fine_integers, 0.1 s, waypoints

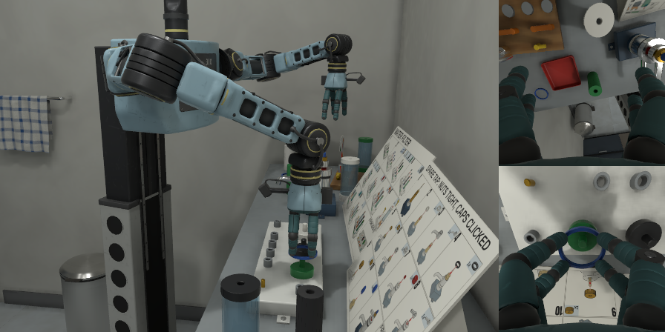R 479 -222 95, 0 0 -100, -26 97 0, 30, tips 19 -23 131, 19 24 131, -19 24 131, -19 -24 131. L 387 419 282, 0 0 -100, 0 -100 0, 112, tips 19 66 131, 19 -66 131, -19 -66 131, -19 66 131. Base. Camera 709 -1014 464, -39 89 -24, 92 40 0
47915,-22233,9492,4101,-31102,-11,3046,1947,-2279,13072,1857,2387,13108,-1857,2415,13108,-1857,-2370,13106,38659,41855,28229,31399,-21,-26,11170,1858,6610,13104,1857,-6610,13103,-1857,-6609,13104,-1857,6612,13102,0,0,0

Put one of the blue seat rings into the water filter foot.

47830,-22120,7646,4110,-31196,33,1628,1883,-1267,12782,1857,643,12561,-1857,627,12556,-1857,-713,12588,38668,41834,28230,31404,-20,-7,11170,1858,6610,13104,1857,-6610,13103,-1857,-6609,13104,-1857,6612,13102,-22,-21,0
